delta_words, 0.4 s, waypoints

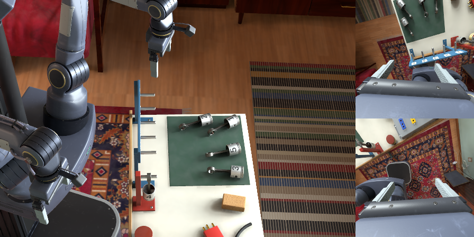R -260 1288 774, 0 100 0, -31 0 -95, 110. L -3 1323 1304, 0 100 0, -31 0 -95, 110. Base. Camera 1673, 3 78 63, 100 -4 0

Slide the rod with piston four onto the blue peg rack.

R right 4 down 1 near 1 tipaway 0 L right 4 down 2 near 1 tipaway 0
